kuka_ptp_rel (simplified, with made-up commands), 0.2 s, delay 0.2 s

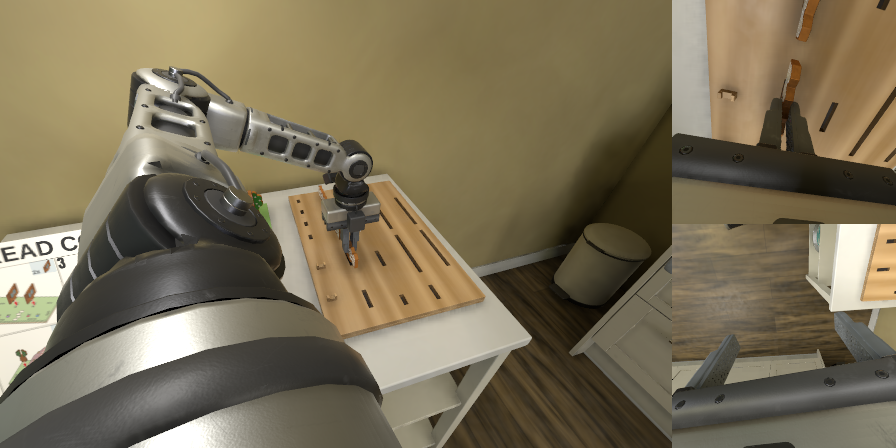R joints 115 5 -89 81 114 -97 77, 401 46 347, 0 0 -100, 0 100 0, 110. L joints 45 93 -70 100 88 -64 -92, 320 507 60, 1 0 -100, 99 -17 1, 7. Torso joints 405. Base. Head 64 39. Camera 78 77 519, 34 70 -63, 90 -44 0

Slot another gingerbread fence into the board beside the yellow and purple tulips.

R: PTP_REL {A1 -0.02, A2 -0.04, A3 -0.02, A4 -0.08, A5 -0.01, A6 -0.01, A7 -0.04}
L: PTP_REL {A1 -0.16, A2 5.69, A3 -1.41, A4 2.99, A5 2.86, A6 1.85, A7 2.27}
L: GRIP(0.0)
